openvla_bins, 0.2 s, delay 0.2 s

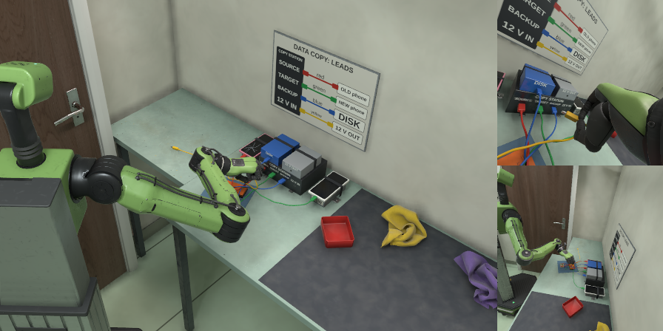R 24 46 1793, 40 58 70, 89 -41 -17, 0, tips 17 38 107, 19 51 108, 6 45 63, -10 43 57. Base. Camera 1305, 1 -76 -65

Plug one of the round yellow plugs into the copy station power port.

130 129 129 129 130 132 0 128 128 128 128 128 128 128 128 128 128 128 128 128 128 128
